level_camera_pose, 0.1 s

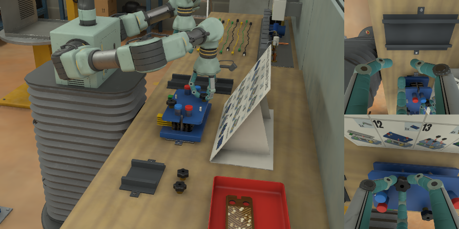R 126 589 1306, -1 100 5, -63 3 -77, 27, tips 0 -20 146, 19 10 145, -20 13 146. L 54 518 1591, 0 100 -1, 96 0 29, 43, tips 0 29 147, 26 -15 146, -25 -15 146. Base. Camera 692, 1 46 89, 100 -1 0
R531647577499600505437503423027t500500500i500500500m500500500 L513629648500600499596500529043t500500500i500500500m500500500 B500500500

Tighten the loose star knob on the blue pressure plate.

R531647577498600504403499476012t500533479i463480471m537474469 L513629648500600500596500529044t500501500
